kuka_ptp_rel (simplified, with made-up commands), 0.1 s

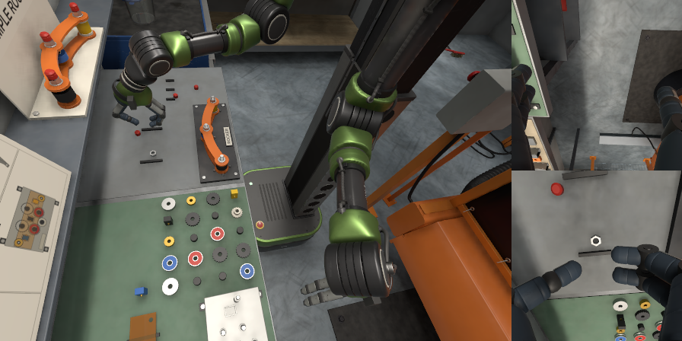R joints -27 15 81 -20 -61 -148, 581 0 126, 0 0 -100, -100 1 0, 28, tips 0 -23 129, 12 22 131, -12 22 131. L joints 64 -8 109 -40 -108 -77, 162 543 129, 3 8 -100, -100 7 -2, 126, tips 0 75 145, 12 -74 147, -12 -74 147. Torso joints 825. Base. Camera 424 542 702, -21 -49 -84, -97 20 12

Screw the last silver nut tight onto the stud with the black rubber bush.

R: PTP_REL {A1 0.06, A2 -0.10, A3 0.16, A4 0.07, A5 -0.01, A6 -0.08}
R: GRIP(28.0)
L: PTP_REL {A1 -0.01, A2 -0.12, A3 0.18, A4 -0.01, A5 -0.02, A6 -0.01}
SET_base({forward 1.7, left 7.9, turn_left 0.05})
